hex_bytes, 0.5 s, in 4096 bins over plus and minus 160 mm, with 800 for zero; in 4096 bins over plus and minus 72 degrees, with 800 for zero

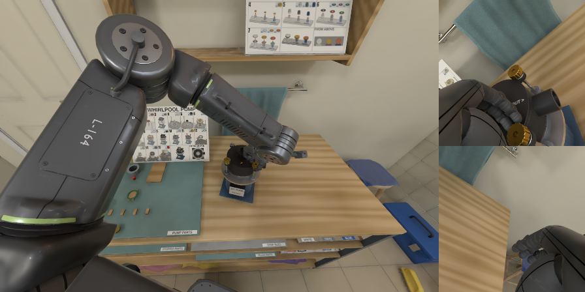R 477 234 146, 0 100 0, 31 0 95, 81, tips 13 -10 103, 18 89 104, 3 90 105, -11 90 102, -24 88 86. L 126 388 335, -1 100 0, 13 0 -99, 25, tips 13 -20 104, 20 -58 105, 5 -58 105, -8 -34 55, -18 -33 49. Base. Head 18 42. Camera 617, 0 67 74, 100 0 0

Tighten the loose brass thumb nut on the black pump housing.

800800800800800800000800800800800800800800800800800800800800800800800800800800800800FB28356477457E78F07B58008E979A8018057F27FD8007E6800800800800800
